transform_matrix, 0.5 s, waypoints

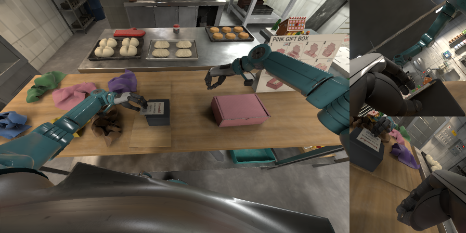R 595 -72 138, 4 17 -98, 22 96 17, 0, tips 14 39 123, 22 48 125, 4 49 125. L 439 236 86, -2 -83 -56, -12 56 -82, 22, tips 15 -28 125, 21 -65 125, 4 -65 125. Base. Camera 124 14 541, 54 11 -83, 19 -98 0
right matrix: -0.974 0.222 0.040 0.595 0.226 0.959 0.170 -0.072 -0.001 0.174 -0.985 0.138; gripper: 0.000; thumb: 0.014 0.039 0.123; index: 0.022 0.048 0.125; middle: 0.004 0.049 0.125
left matrix: -0.992 -0.122 -0.025 0.439 -0.048 0.559 -0.828 0.236 0.115 -0.820 -0.560 0.086; gripper: 0.022; thumb: 0.015 -0.028 0.125; index: 0.021 -0.065 0.125; middle: 0.004 -0.065 0.125
base: 0.000 0.000 0.000

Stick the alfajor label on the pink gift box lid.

right thumb: 0.015 0.042 0.123; index: 0.022 0.050 0.125
left matrix: -0.992 -0.124 -0.030 0.440 -0.045 0.559 -0.828 0.236 0.119 -0.820 -0.560 0.086; gripper: 0.010; thumb: 0.015 -0.035 0.125; index: 0.021 -0.061 0.125; middle: 0.004 -0.059 0.125
